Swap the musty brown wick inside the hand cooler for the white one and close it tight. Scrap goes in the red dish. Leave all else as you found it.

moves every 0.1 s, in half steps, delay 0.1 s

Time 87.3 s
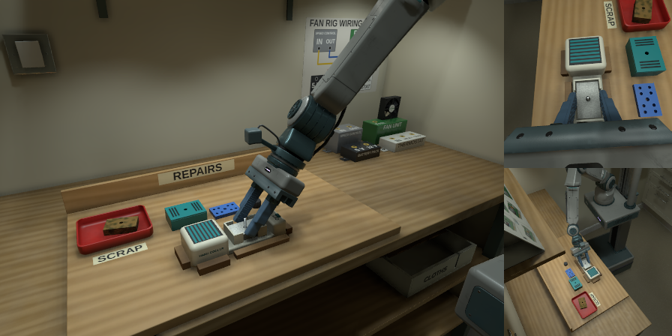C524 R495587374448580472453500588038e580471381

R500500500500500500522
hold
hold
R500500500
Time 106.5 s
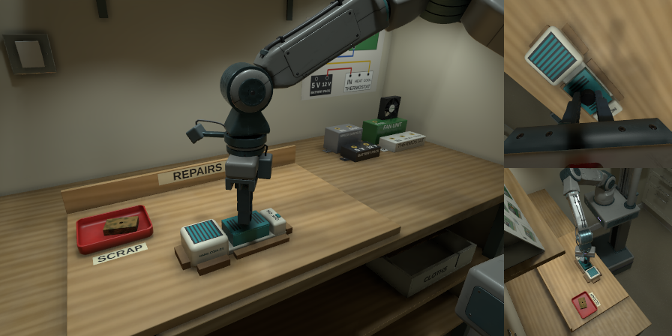C524 R496582374500600500514500599023e574485390

R500504500500592500500
R500502500500616500500
R500502500498620500500
R500502500498620500500
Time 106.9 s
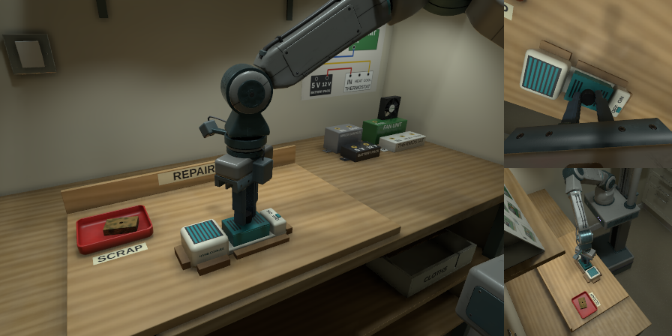C524 R496582374500600500564500577023e573481385

R500502500498622500500
R500502500498622500500
R500502500498620500500
R500502500498620500500
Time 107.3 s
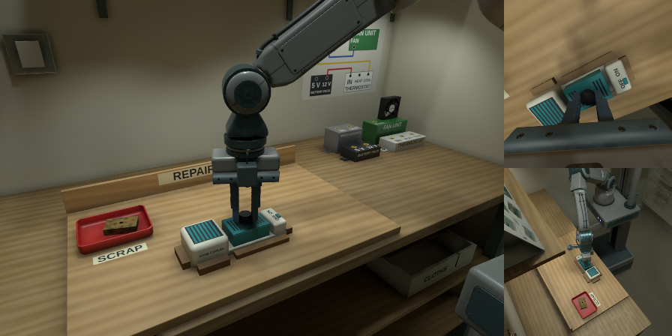C524 R496582375500600500600500499023e571477377

R500502500498620500500
R500500500500620500500
R500500500500620500500
R500500500498620500500
